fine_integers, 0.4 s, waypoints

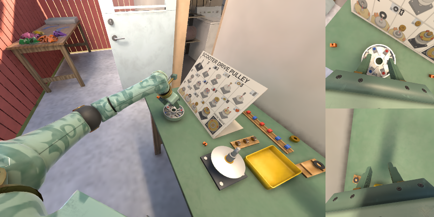R 372 -457 182, -20 -36 -91, -87 50 -1, 46. L 628 142 81, 44 -25 -87, -50 -86 -1, 48. Base. Camera 149 28 522, 67 25 -70, 35 -94 0
37183,-45657,18226,13765,-23937,3150,4596,62759,14162,8111,28134,-7656,7589,4779,0,0,0

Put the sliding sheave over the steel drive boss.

37180,-45657,18224,13764,-23935,3150,4596,62526,13934,4100,28116,-7605,7610,4779,13,-25,4
